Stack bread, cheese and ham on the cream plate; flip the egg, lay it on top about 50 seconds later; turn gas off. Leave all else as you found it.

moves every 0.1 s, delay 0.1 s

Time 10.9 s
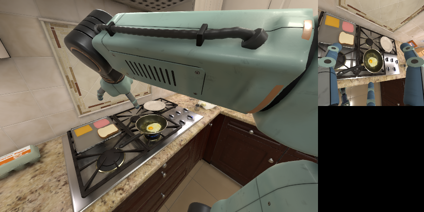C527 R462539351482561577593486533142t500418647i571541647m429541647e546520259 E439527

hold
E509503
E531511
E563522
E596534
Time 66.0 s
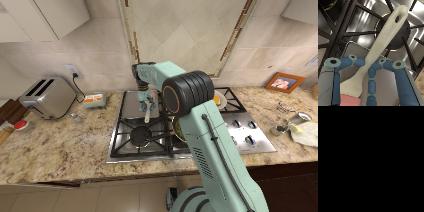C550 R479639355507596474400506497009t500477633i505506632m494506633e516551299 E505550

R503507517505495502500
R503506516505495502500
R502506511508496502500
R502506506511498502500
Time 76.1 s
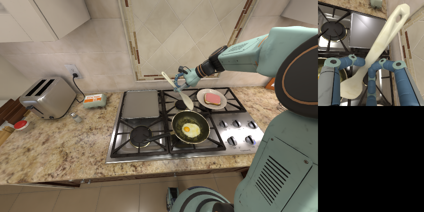C550 R521602365439576521536503593009t500477633i505506632m495506633e554520272 E505550

R467502461497499495500
R471503463
R482507470502499503500
R495512478505501509500
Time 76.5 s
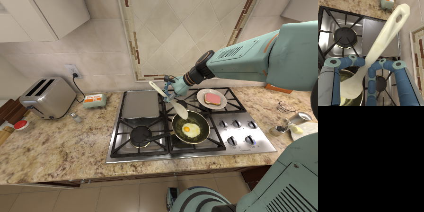C550 R507603348444581518535503594009t500477633i505506632m495506633e550514259 E505550

R506516487507502513500
R510518494507502513500
R506520498505501509500
R501519500
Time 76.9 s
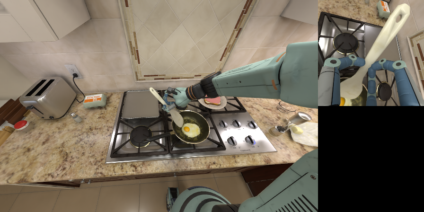C550 R507610342432569526537500593009t500477633i505506632m495506633e551513256 E505550

R499516501
R499511500
R500507500
hold
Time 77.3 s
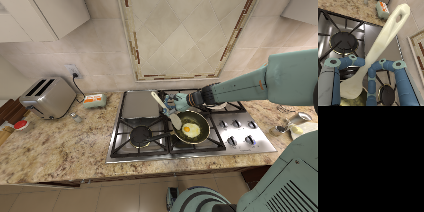C550 R507616342430566528537500593009t500477633i505506632m495506633e552515261 E505550

hold
hold
R497508500498501493500
R495517501495502485500
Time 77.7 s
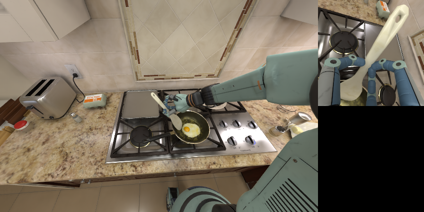C550 R507617342431567528537500593009t500477633i505506632m495506633e552515262 E505550

R498520501494501483500
R504519499494500484500
R510518498494499486500
R512516497493499488500
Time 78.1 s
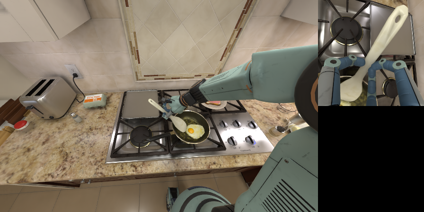C550 R508626341449583522538499593009t500477633i505506632m494506633e549516263 E505550

R514514496492498490500
R515513496493498492500
R510508498496499496500
R504502499
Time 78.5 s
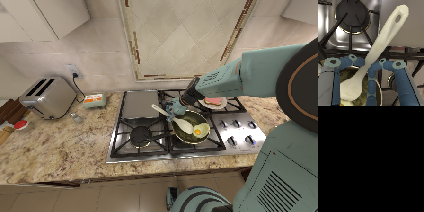C550 R514632340461591512536503593009t500477633i505506632m495506633e548517267 E505550

R501500499
hold
R499499500
R494495502501500503500
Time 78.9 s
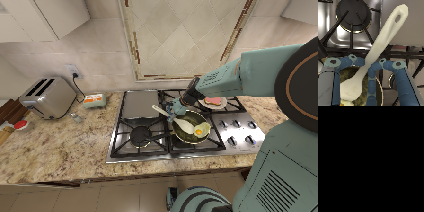C550 R515632340461591511535504593009t500477633i505506632m495506633e548518268 E505550

R489490503503500506500
R487488503504500508500
R487487502504500508500
R488486502505501508500
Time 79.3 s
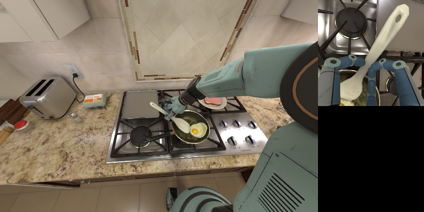C550 R510628341454587515535503594009t500477633i505506632m495506633e548517266 E505550

R489486500506501508500
R493490499505501508500
R497494499504501508500
hold
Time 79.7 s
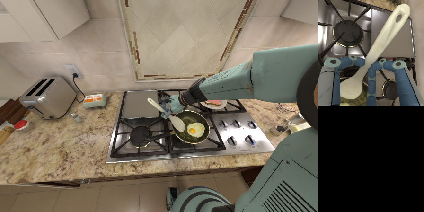C550 R506623341444580522536500593009t500477633i505506632m495506633e549515263 E505550

R500500500501500502500
R500500499
hold
R500500501
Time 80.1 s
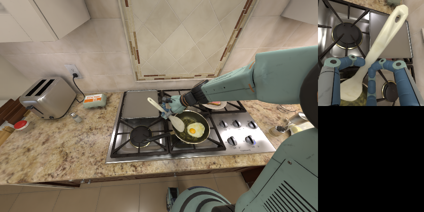C550 R506623341442578523536500593009t500477633i505506632m495506633e549515262 E505550

R502500505
R504500509499499500500
R505504510497499497500
R506508508496499494500
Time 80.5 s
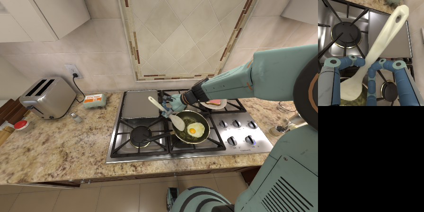C550 R507623343442579521536501593009t500477633i505506632m494506633e549516264 E505550

R509513502496499490500
R512517497495500488500
R515517494494499488500
R517515494493498490500
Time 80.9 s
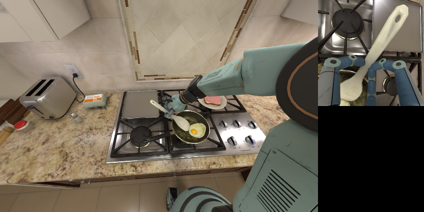C550 R512629343454588515535502594009t500477633i505506632m495506633e548518268 E505550

R512509496495499495500
R504503498498500498500
hold
hold
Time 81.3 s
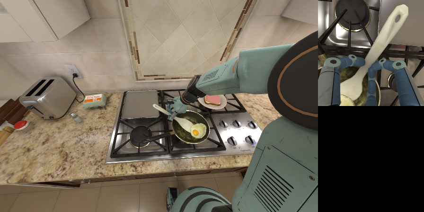C550 R516633342461592509534505594009t500477633i505506632m495506633e548519270 E505550

hold
hold
R506503495500501498500
R512505490500501496500
R510500491500500496500
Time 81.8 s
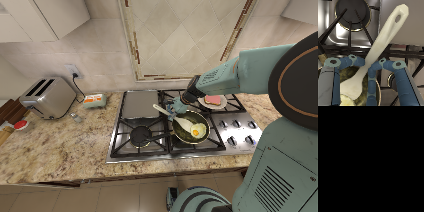C550 R517633341462592509535505594009t500477633i505506632m495506633e548518269 E505550

R506493495499500497500
R503488498
R502485499500500500500
R502484499501500501500
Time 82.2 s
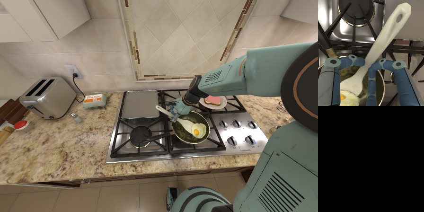C550 R520631338466594509535504594009t500477633i505506632m495506633e549517266 E505550

R502483499500500502500
R502483500500500502500
R503485499501500502500
R504485499501500503500
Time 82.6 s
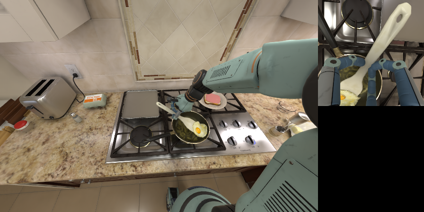C550 R521624338464593510535504594009t500477633i505506632m495506633e550515261 E505550

R504486498501500503500
R505488498501500503500
R506490498502500504500
R506490498502500505500
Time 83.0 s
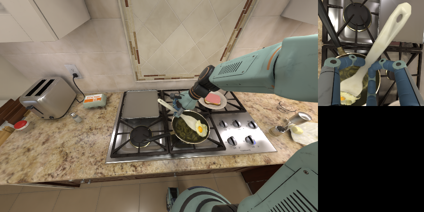C550 R522618337460591511535504594009t500477633i505506632m495506633e551513257 E505550

R506490498502500504500
R505492498501500503500
R504495499501500503500
R503497499
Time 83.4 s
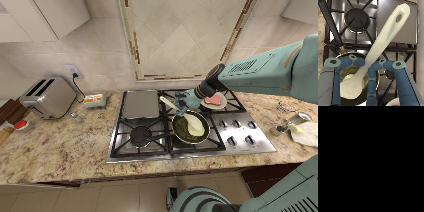C550 R525614337454588514535503594009t500477633i505506632m495506633e552513254 E505550

R502498499500500502500
R502498499500500502500
R502498500
R502498500501500501500
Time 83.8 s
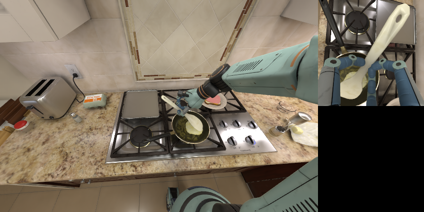C550 R526613336451586515535504594009t500477633i505506632m495506633e553512253 E505550

R501498499501500502500
R502498499
R502498499500500501500
R502498500501500502500
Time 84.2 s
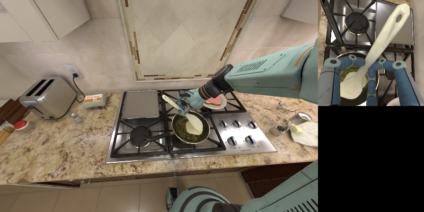C550 R526612336449585515535504594009t500477633i505506632m495506633e553512253 E505550

R501496500
R498490500
R495484502
R490480504
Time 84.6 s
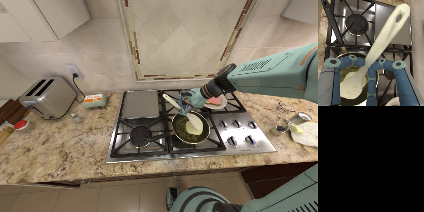C550 R526609336448584516535503594009t500477633i505506632m495506633e553512251 E505550

R485478505499500499500
R475484509
R466492513500500501500
R460497516501500502500
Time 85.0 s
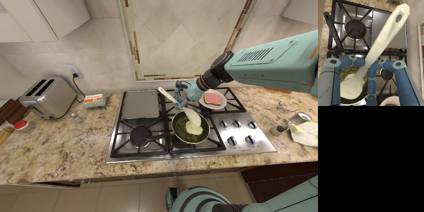C550 R519601339449585516535504594009t500477633i505506632m495506633e552512250 E505550

R458497517501500502500
R457497516
R461498515501500502500
R475499509
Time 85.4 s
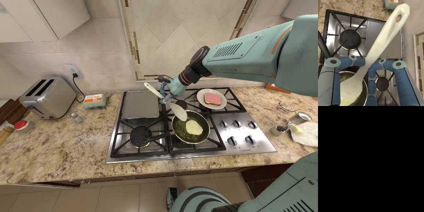C550 R502600345447584516535504594009t500477633i505506632m495506633e548513256 E505550

hold
hold
R501500500
hold
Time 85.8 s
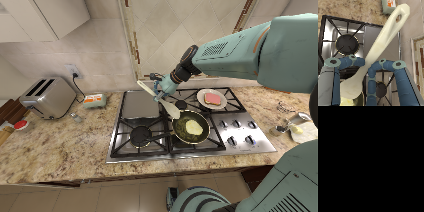C550 R495600348446583517535503594009t500477633i505506632m495506633e547514259 E505550

hold
hold
hold
hold
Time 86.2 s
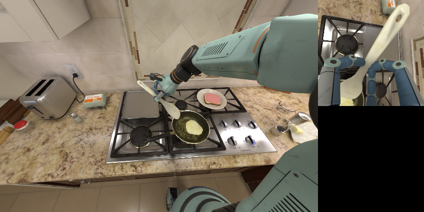C550 R495600348446582517535503594009t500477633i505506632m495506633e547514259 E505550

hold
hold
hold
hold
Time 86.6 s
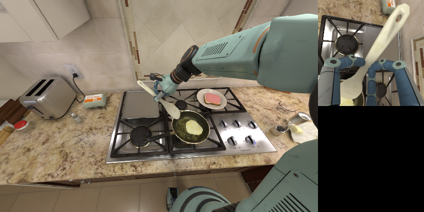C550 R495600348446582517535503594009t500477633i505506632m495506633e547514259 E505550

hold
hold
hold
hold
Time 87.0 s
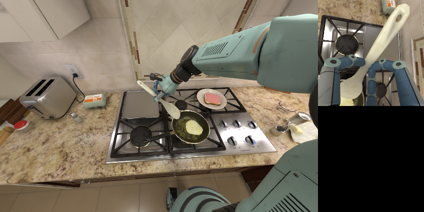C550 R495600348446582517535503594009t500477633i505506632m495506633e547514259 E505550

hold
hold
hold
hold
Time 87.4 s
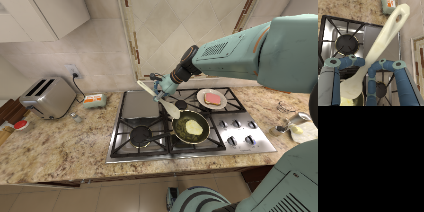C550 R495600348446582517535503594009t500477633i505506632m495506633e547514259 E505550

hold
hold
hold
hold
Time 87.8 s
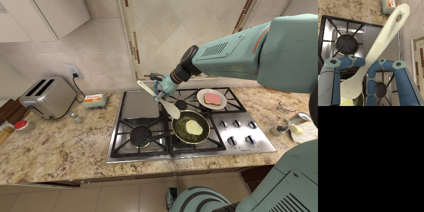C550 R495600348446582517535503594009t500477633i505506632m495506633e547514259 E505550

hold
hold
hold
hold
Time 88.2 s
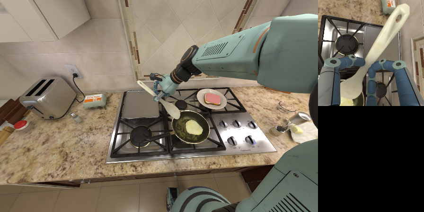C550 R495600348446582517535503594009t500477633i505506632m495506633e547514259 E505550

hold
hold
hold
hold
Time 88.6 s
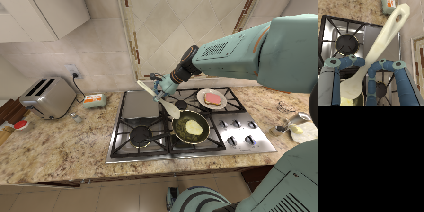C550 R495600348446582517535503594009t500477633i505506632m495506633e547514259 E505550

hold
hold
hold
hold
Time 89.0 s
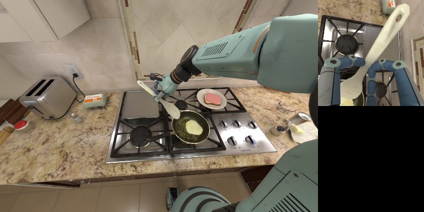C550 R495600348446582517535503594009t500477633i505506632m495506633e547514259 E505550

hold
hold
hold
hold
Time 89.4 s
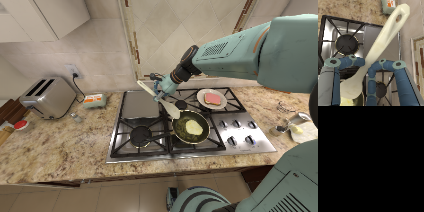C550 R495600348446582517535503594009t500477633i505506632m495506633e547514259 E505550

hold
hold
hold
hold
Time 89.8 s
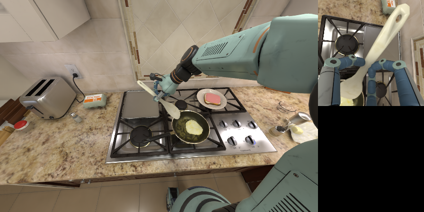C550 R495600348446582517535503594009t500477633i505506632m495506633e547514259 E505550

hold
hold
hold
hold
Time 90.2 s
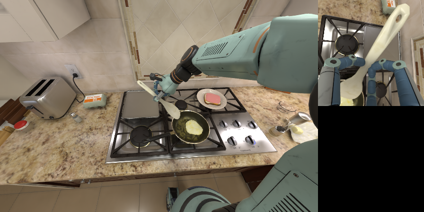C550 R495600348446582517535503594009t500477633i505506632m495506633e547514259 E505550

hold
hold
hold
hold
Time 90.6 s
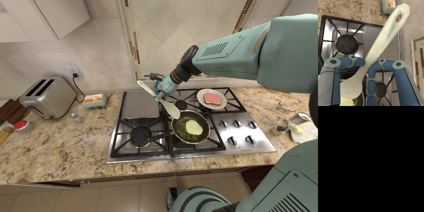C550 R495600348446582517535503594009t500477633i505506632m495506633e547514259 E505550

hold
hold
hold
hold
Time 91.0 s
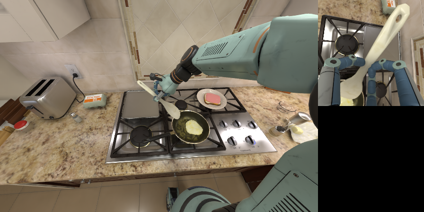C550 R495600348446582517535503594009t500477633i505506632m495506633e547514259 E505550

hold
hold
hold
hold
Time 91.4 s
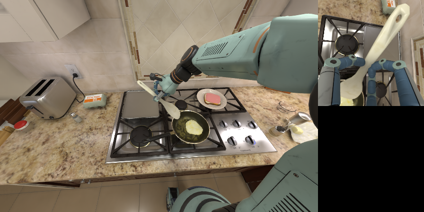C550 R495600348446582517535503594009t500477633i505506632m495506633e547514259 E505550

hold
hold
hold
hold
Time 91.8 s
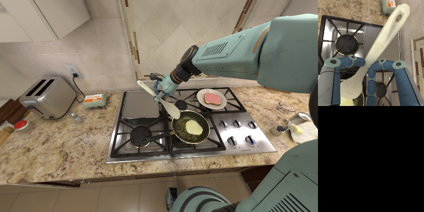C550 R495600348446582517535503594009t500477633i505506632m495506633e547514259 E505550

hold
hold
hold
hold
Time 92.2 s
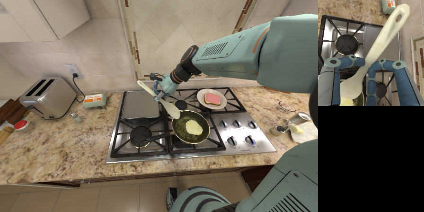C550 R495600348446582517535503594009t500477633i505506632m495506633e547514259 E505550

hold
hold
hold
hold
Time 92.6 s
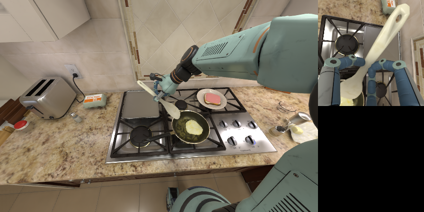C550 R495600348446582517535503594009t500477633i505506632m495506633e547514259 E505550

hold
hold
hold
hold
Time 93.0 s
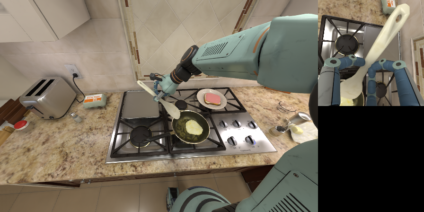C550 R495600348446582517535503594009t500477633i505506632m495506633e547514259 E505550

hold
hold
hold
hold
